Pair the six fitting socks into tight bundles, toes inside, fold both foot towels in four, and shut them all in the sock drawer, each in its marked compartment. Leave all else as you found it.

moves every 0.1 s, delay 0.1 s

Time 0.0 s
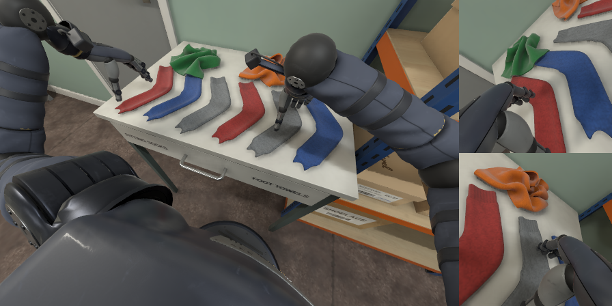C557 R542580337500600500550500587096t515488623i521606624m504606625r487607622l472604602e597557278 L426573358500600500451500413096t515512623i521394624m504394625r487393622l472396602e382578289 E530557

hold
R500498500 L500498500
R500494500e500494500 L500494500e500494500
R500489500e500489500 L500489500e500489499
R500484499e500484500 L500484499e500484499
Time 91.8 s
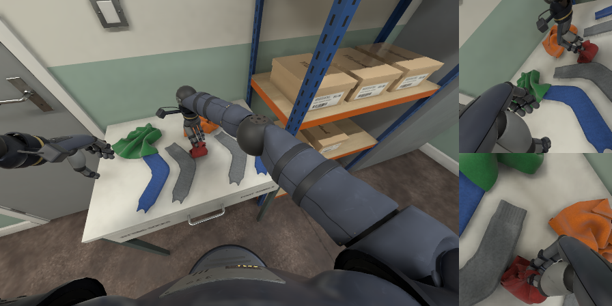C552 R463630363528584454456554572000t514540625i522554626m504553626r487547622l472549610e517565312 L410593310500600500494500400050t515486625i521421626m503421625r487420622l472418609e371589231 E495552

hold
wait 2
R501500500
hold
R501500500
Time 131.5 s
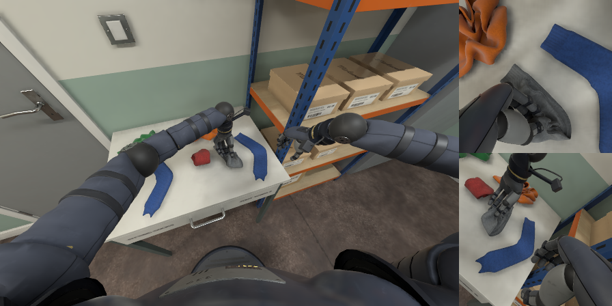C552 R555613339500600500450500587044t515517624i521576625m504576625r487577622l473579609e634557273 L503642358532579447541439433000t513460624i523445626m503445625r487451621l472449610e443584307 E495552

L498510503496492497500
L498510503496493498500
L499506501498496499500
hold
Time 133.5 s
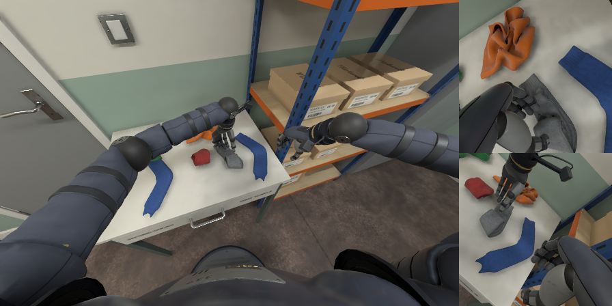C552 R555612339500600500450500587044t515517624i521576625m504576625r487577622l473579609e634557273 L502632361523592469556461427041t515481624i521425625m504426625r487425622l472423609e439578309 E495552

L505490493508500506500
L506491493508500506500
L506492492507500505500e503493502
L503495495504500503500
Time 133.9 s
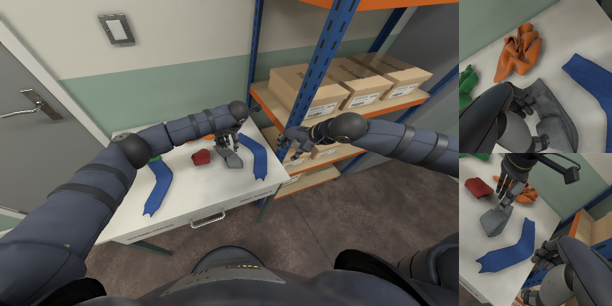C552 R555612339500600500450500587044t515517624i521576625m504576625r487577622l473579609e634557273 L504629358514597482559477422041t515481624i521425625m504425625r487425622l472423609e440576310 E495552

L501499498
hold
L500500500
L500499500500501500500t500501500i500499500m500499500r500499500l500499500
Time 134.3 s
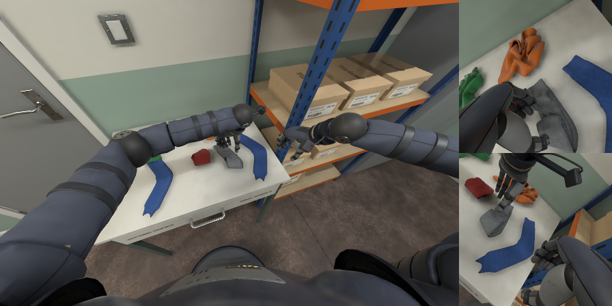C552 R555612339500600500450500587044t515517624i521576625m504576625r487577622l473579609e634557272 L504628358513598484559479422041t515481624i521425625m504425625r487425622l472423609e440575310 E495552

L502500497501504500500
L503501494502506501500
L503502492503508502500
L503503492504509502500
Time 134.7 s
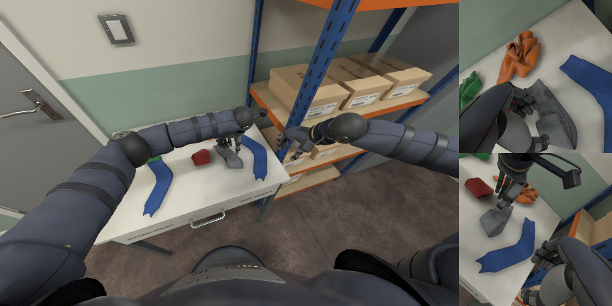C552 R555612339500600500450500587044t515517624i521576625m504576625r487577622l473579609e634557273 L505628356510598486553483417042t515482624i521424625m504425625r487424622l472422609e439576310 E495552

L503504492504510502500
L503506492504511502500
L504508492504511501500
L503509493504511501500
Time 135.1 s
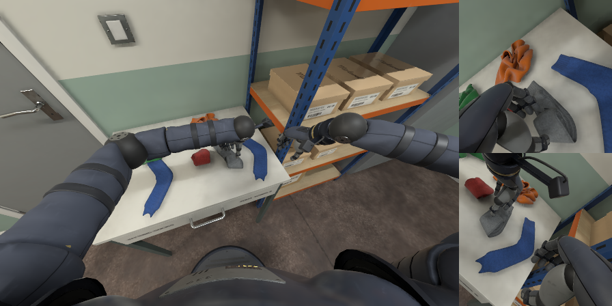C552 R555612339500600500450500587044t515517624i521576625m504576625r487577622l473579609e634557273 L507631352505599491539489408043t515482624i521424625m504425625r487424622l472422609e436577309 E495552

L502510493504511502500
L502511493504511502500
L503513494504511502500e494501499
L502514495505510502500
